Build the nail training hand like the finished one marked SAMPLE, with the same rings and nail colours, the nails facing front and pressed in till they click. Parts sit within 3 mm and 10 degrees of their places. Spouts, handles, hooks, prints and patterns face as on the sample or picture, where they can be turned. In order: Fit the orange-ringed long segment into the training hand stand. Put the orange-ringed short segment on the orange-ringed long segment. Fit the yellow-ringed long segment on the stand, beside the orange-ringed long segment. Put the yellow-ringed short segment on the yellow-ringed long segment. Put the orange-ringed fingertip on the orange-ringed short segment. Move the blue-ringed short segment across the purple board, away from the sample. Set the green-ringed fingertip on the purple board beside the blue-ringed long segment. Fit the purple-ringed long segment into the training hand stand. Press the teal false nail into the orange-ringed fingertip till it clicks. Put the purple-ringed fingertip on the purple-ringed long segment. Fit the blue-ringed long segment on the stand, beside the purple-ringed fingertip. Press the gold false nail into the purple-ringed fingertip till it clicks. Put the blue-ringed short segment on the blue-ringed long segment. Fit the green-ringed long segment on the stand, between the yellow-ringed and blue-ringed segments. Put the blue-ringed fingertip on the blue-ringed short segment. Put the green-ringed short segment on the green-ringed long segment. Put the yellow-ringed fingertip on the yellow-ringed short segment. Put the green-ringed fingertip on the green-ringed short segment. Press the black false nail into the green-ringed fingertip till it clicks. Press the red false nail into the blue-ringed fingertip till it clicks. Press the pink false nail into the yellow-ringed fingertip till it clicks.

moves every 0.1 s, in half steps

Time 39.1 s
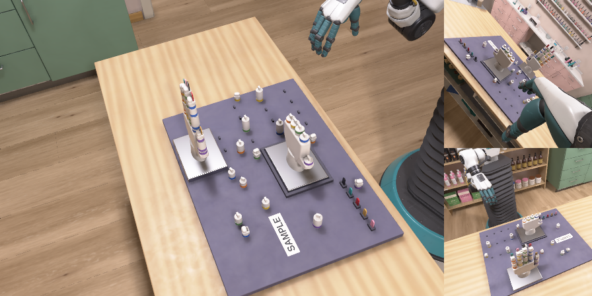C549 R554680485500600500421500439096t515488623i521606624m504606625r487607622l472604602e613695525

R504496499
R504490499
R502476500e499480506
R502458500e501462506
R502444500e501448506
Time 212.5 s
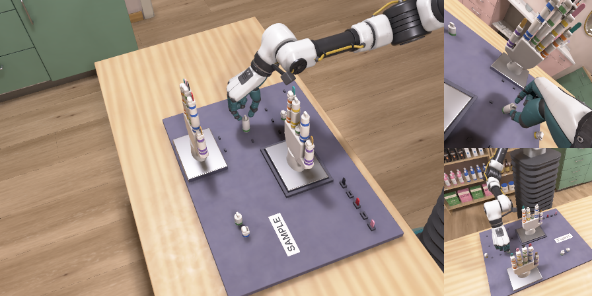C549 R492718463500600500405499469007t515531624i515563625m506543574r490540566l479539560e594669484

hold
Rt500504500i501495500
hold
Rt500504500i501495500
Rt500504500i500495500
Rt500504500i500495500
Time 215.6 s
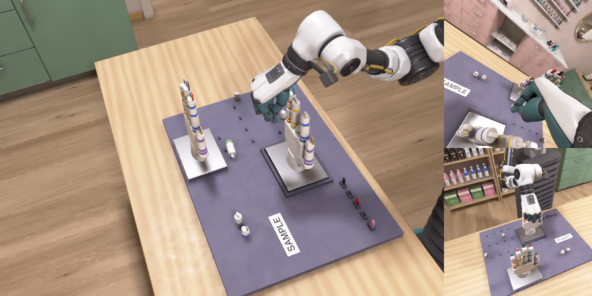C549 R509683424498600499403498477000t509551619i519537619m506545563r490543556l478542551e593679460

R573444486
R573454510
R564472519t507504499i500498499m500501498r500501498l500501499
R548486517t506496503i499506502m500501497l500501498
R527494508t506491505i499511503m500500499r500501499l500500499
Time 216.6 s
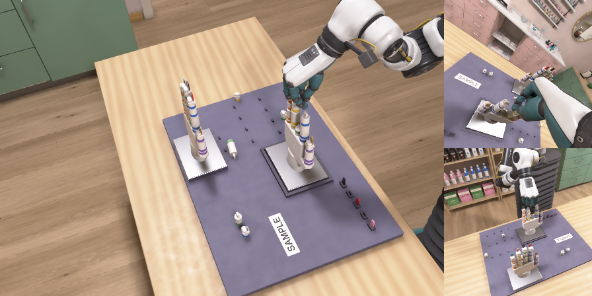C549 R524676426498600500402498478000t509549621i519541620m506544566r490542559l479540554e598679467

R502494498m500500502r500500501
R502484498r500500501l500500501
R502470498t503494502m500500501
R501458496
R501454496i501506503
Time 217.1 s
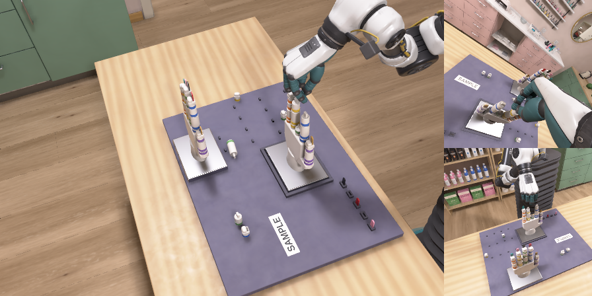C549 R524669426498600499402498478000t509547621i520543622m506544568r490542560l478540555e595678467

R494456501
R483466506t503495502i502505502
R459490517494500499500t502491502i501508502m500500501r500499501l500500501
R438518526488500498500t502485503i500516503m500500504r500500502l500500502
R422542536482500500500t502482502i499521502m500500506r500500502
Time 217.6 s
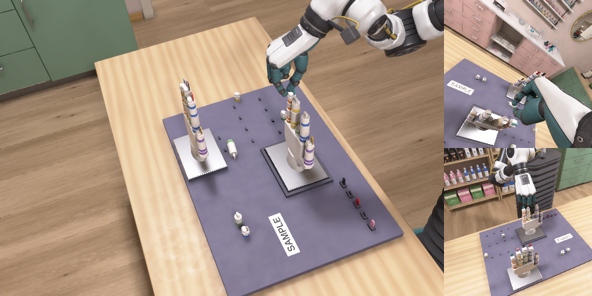C549 R514668430499600495402498478000t511535624i521556625m506544571r490541562l478540556e589670475

R414556539476500499500i497516501r500500502l500500502
R414566539474500498500t501493500r500500502
R416572537472500500500t502498500i498503500l500500502
R425582534472500500500i499500500r500500502
R433592531474500500500i498499500
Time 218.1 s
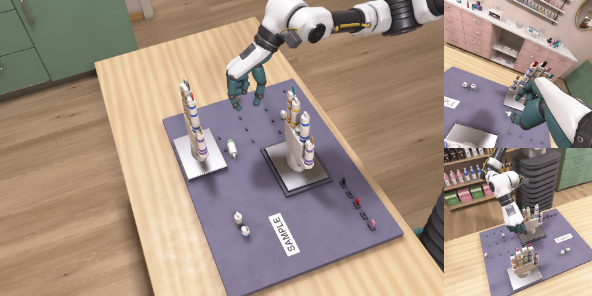C549 R493686439502596471403495478015t513526624i518568625m506544574r490541565l478540559e589663486

R446600525474500500500t501500500l501499501
R457608520474502500500r500499501
R470612516476502499500t501500500i499500500
R480612511478500499500
R491594505484500502500t501501500i498499500
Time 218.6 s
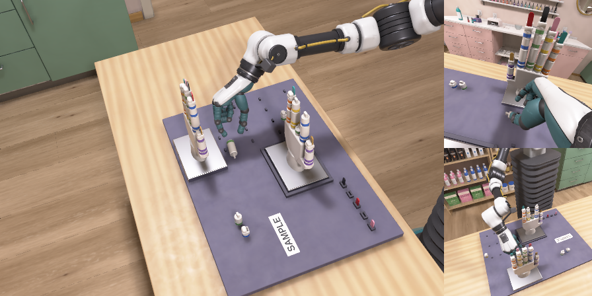C549 R483714443504587451402493479015t514526624i516568625m506544574r490540566l479539560e586666477

R498570502i499499500
R502538498
R504510499500500500500t501500500
hold
hold
hold
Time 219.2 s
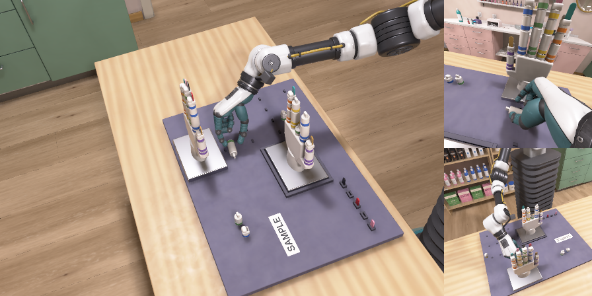C549 R483721443503586450402492480014t515527624i515567625m506544574r490540566l479539560e584667473

hold
R502504498
R500514498500498500500
R500520498
R502518498
R504518499
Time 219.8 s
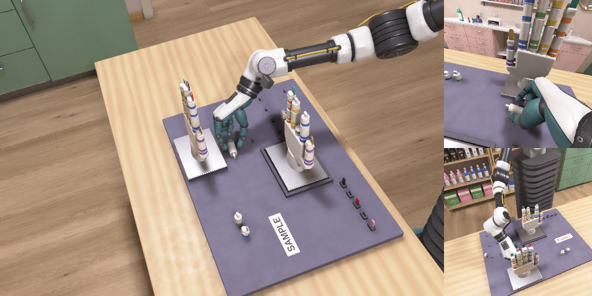C549 R483726443504586450403492479014t515527624i515567625m506544574r490540566l479539560e582666470

R504514499
R504508499
R504504499
hold
hold
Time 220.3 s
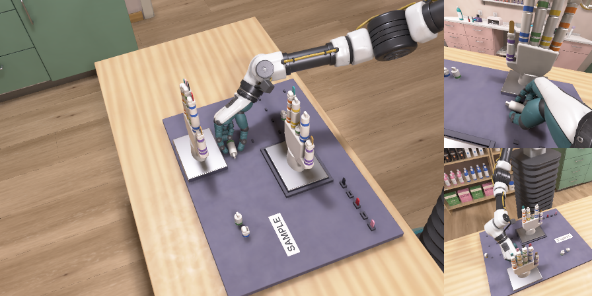C549 R483729443504586450403492479014t516527624i515567625m506544574r490540566l479539560e581666468

Rt499500500
Rt499504500i500495500
hold
Rt499505500i500495500
R502498498t499505500i500494500
Rt499505500
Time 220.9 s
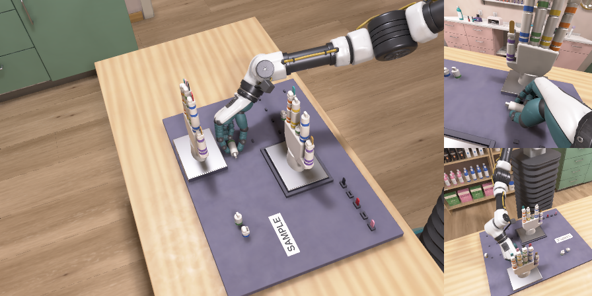C549 R483729443504586450403492479009t516529625i515562626m506544574r490540566l479539560e581666468

Rt499504499i500496499
Rt500509497i501492497m500500498r500500498l500500498
Rt500515495i502487495m500500497r500500497
Rt500516495i502487495m500500497l501500497
Rt500517495i502486495m500500497r500500497
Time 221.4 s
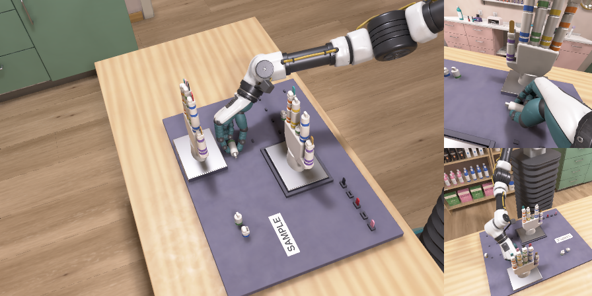C549 R483729443504586450403492479007t516530624i516560625m506544571r490540563l479539557e581666468

Rt500516495m500500497r500500497l501501497
Rm500500497
Rm500500497r500500497l500500498
R502494498m500500497l500500498
R502478498m500500497r499501497l500500498
R506460503t500513496i502488496m500500497l500501498
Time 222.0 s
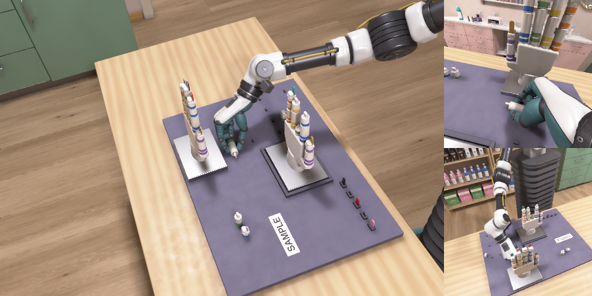C549 R483728443504586450403492479007t515531624i516560625m506544566r490540558l479540553e581666468

R514454518500498502500t500509498i501492498m500500497
R526464534500496500500t501507498i501494498r500501499l500501499
R536476558500492500500m500500499r500502500
R546488573500490500500m500500501
R551500584500488500500t501508498i501492498l500500501
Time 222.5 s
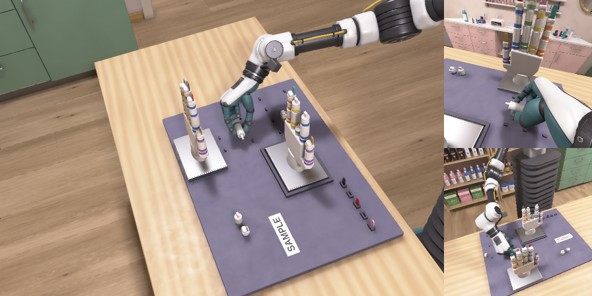C549 R489721454506587450404492474007t516530624i515561625m507545564r490542557l478541552e588664483

R551506584500488500500i501493498
R544512573498490500500
R535518555500492500500t500507499
R522526531500496500500m500500501
R511528512
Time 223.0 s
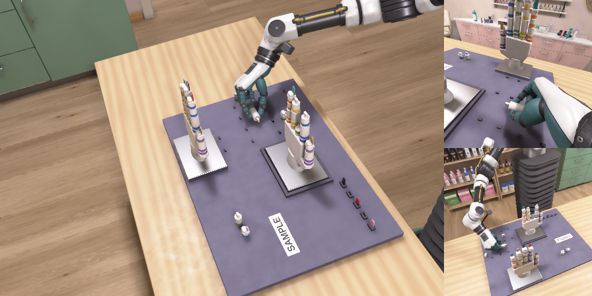C549 R499726471509586451406491467007t515530625i515561625m507544565r490543558l478541552e591659492

R504518499
R505506497
hold
Rt501508498i501492498
Rt501507498i501492498
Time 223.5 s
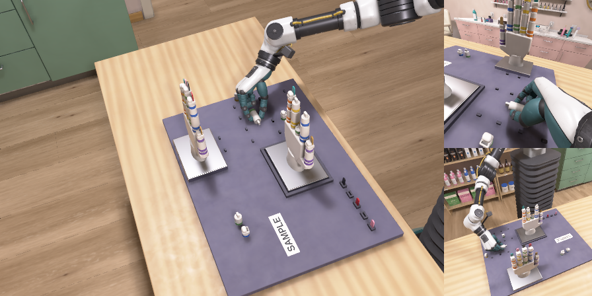C549 R499729472509586450406491467007t516531625i515561626m507544565r490543558l478541552e590660490

Rt500503499i500496499
Rt500499500i500499500
Rt500497500i500502500
Rt500495500i500504499
Rt499493500i500507499m500500502r500500502l500500502
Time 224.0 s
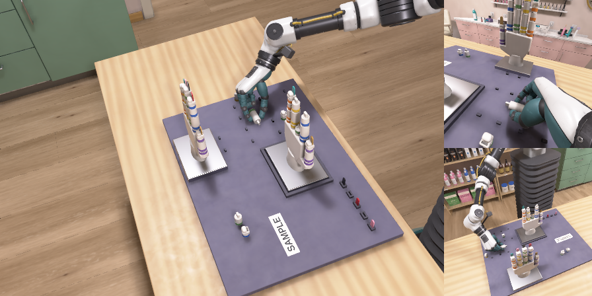C549 R499729472510586450406491467010t516530624i515564626m507544565r490543558l478541552e590660490

Rt499492500m500501503r500498503
Ri500503500m500499506r500499503l501498503
Rt498494500m500499505r500497504l501498503
R502496498506500499500l500500503
R502496498514498498500t498496501m499500502r500499503l500500503
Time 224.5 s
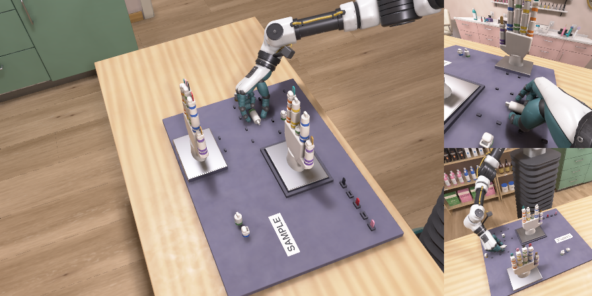C549 R499729471510587452406492467018t516524624i515569625m507544572r490540563l478539557e590660490

R503496496521498497500m499500502r500500502
R501496496523498497500t498497501m500500502
R501496494522498499500r500501502l501500501
R503494494520498503500t497499500
R505494495519500507500
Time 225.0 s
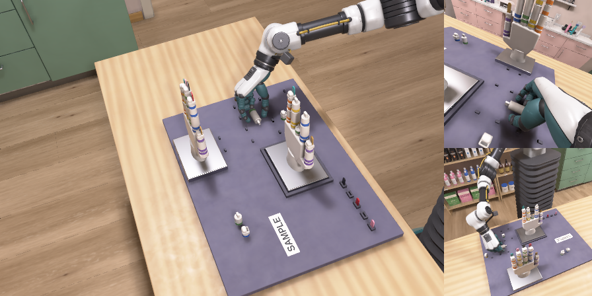C549 R499729471512594469407500464020t514521625i515569625m507543574r490540566l479540559e593662491

R505494495519500507500t500502500
R503494494519500509500t501502500
R503494494517500508500t502503500l500499500
R503496494517500506500
R503498494519500507500
